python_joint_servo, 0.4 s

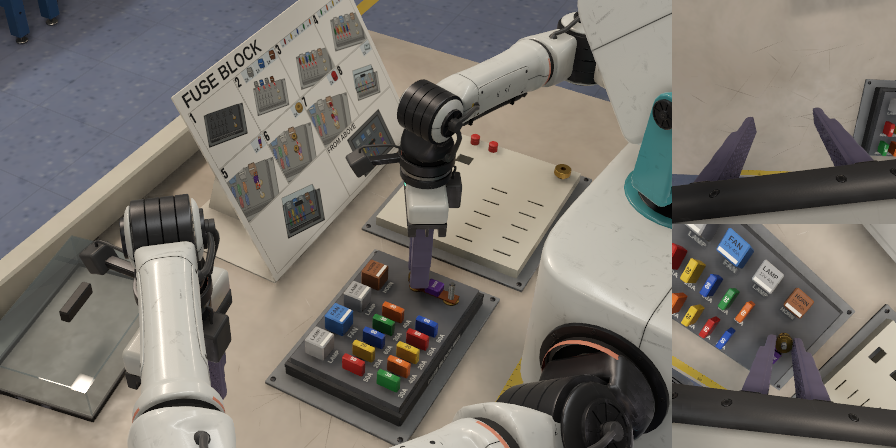R joints 83 28 -82 111 -94 97 45, 389 -77 45, 0 0 -100, 62 -79 0, 23. L joints 135 67 -124 113 -72 91 60, 391 334 146, 0 0 -100, 32 -95 0, 80. Torso joints 302. Base. Camera -100 726 953, 46 -59 -66, -79 -62 0
right.servo_j([1.446, 0.491, -1.432, 1.942, -1.644, 1.687, 0.777])
right.gripper.move(0.023)
left.servo_j([2.358, 1.168, -2.170, 1.979, -1.251, 1.587, 1.046])
left.gripper.move(0.080)
torso.move(0.302)
base.move(0.000, 0.000, 0.000)

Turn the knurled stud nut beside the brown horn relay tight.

right.servo_j([1.419, 0.491, -1.403, 1.946, -1.664, 1.704, 1.676])
right.gripper.move(0.000)
